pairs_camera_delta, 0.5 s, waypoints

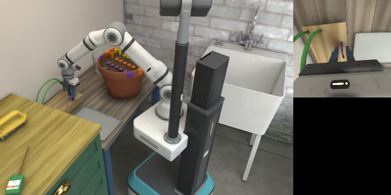R -457 -20 1571, -2 80 61, 91 27 -33, 24. Base. Camera 1046, 1 -79 -61

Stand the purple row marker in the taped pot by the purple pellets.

position x=+0 y=+0 z=+0 grip=-24 | base forward=+0 left=+0 turn_left=+0.0
